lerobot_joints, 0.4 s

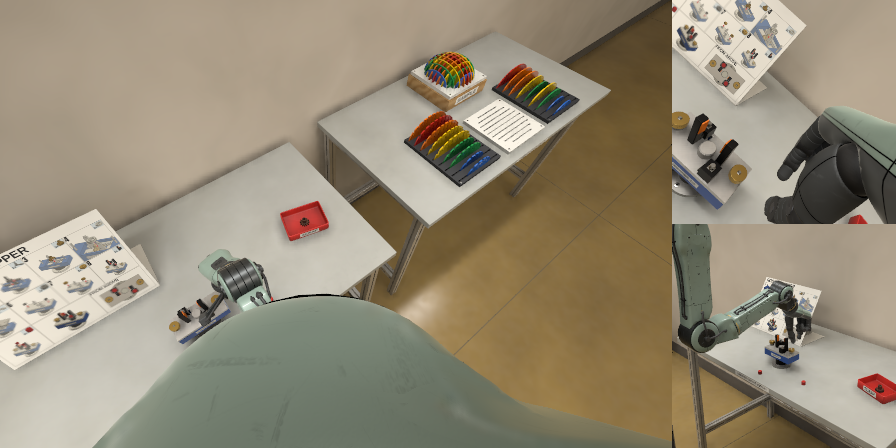R joints -26 -8 116 8 -70 -12, 456 236 173, 3 2 -100, 79 61 4, 11, tips 20 35 149, 21 77 150, 8 53 86, -13 49 79. Torso joints 842. Base. Camera 98 -11 988, 53 -8 -85, -15 -99 0
{"j1.pos": -26.2, "j2.pos": -8.0, "j3.pos": 116.0, "j4.pos": 7.9, "j5.pos": -69.7, "j6.pos": -11.9, "grip.pos": 10, "thumb_x.pos": 19.6, "thumb_y.pos": 35.1, "thumb_z.pos": 148.7, "index_x.pos": 20.5, "index_y.pos": 77.4, "index_z.pos": 149.9, "middle_x.pos": 8.4, "middle_y.pos": 52.8, "middle_z.pos": 86.4, "ring_x.pos": -13.3, "ring_y.pos": 48.5, "ring_z.pos": 79.0, "t1.pos": 842.0, "forward.pos": 0.0, "left.pos": 0.0, "turn_left.pos": 0.0}

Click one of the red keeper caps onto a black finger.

{"j1.pos": -10.0, "j2.pos": -5.2, "j3.pos": 111.9, "j4.pos": 26.0, "j5.pos": -78.8, "j6.pos": -43.2, "grip.pos": 9, "thumb_x.pos": 19.6, "thumb_y.pos": 35.8, "thumb_z.pos": 148.7, "index_x.pos": 20.2, "index_y.pos": 77.2, "index_z.pos": 149.8, "middle_x.pos": 7.4, "middle_y.pos": 52.4, "middle_z.pos": 89.2, "ring_x.pos": -13.3, "ring_y.pos": 48.7, "ring_z.pos": 78.7, "t1.pos": 842.0, "forward.pos": 0.0, "left.pos": 0.0, "turn_left.pos": 0.0}
